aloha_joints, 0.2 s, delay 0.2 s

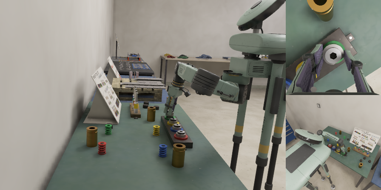R joints -52 103 74 143 -101 -83 -56, 521 -139 81, 16 -12 -98, -61 -79 0, 46. Torso joints 606. Base. Camera 806 1280 485, -9 -97 -22, -100 8 5
[-0.905, 1.798, 1.285, 2.499, -1.764, -1.440, -0.984, 0.39, 0.606, 0.000, 0.000, 0.000]

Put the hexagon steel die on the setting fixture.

[-0.904, 1.795, 1.288, 2.504, -1.757, -1.439, -0.979, 0.31, 0.606, 0.000, 0.000, 0.000]
